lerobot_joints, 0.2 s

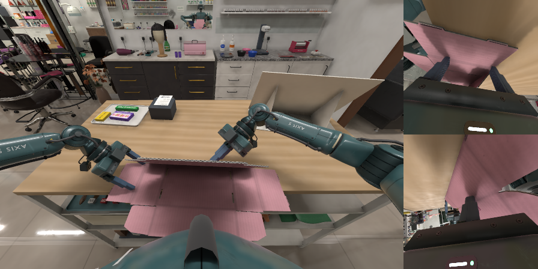R joints 68 37 -76 87 -56 75 -79, 423 -44 911, -40 69 -60, -87 -50 0, 0. L joints 88 69 -108 105 -57 54 -76, 405 230 858, -4 -61 -79, 100 -6 0, 92. Torso joints 361. Base. Head 0 41. Camera 112 -1 1297, 75 0 -66, 0 -100 0
{"right_j1.pos": 68.3, "right_j2.pos": 36.8, "right_j3.pos": -76.3, "right_j4.pos": 87.1, "right_j5.pos": -55.8, "right_j6.pos": 75.1, "right_j7.pos": -79.0, "right_grip.pos": 0, "left_j1.pos": 87.6, "left_j2.pos": 69.2, "left_j3.pos": -108.4, "left_j4.pos": 105.0, "left_j5.pos": -57.2, "left_j6.pos": 54.3, "left_j7.pos": -75.6, "left_grip.pos": 84, "t1.pos": 361.1, "forward.pos": 0.0, "left.pos": 0.0, "turn_left.pos": 0.0, "pan.pos": -0.1, "tilt.pos": 41.2}

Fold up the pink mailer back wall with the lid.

{"right_j1.pos": 64.9, "right_j2.pos": 39.0, "right_j3.pos": -72.4, "right_j4.pos": 81.8, "right_j5.pos": -49.5, "right_j6.pos": 77.1, "right_j7.pos": -84.3, "right_grip.pos": 0, "left_j1.pos": 86.9, "left_j2.pos": 68.9, "left_j3.pos": -109.0, "left_j4.pos": 105.1, "left_j5.pos": -58.4, "left_j6.pos": 52.8, "left_j7.pos": -75.5, "left_grip.pos": 84, "t1.pos": 360.5, "forward.pos": -0.1, "left.pos": 0.0, "turn_left.pos": 0.0, "pan.pos": -0.2, "tilt.pos": 41.2}
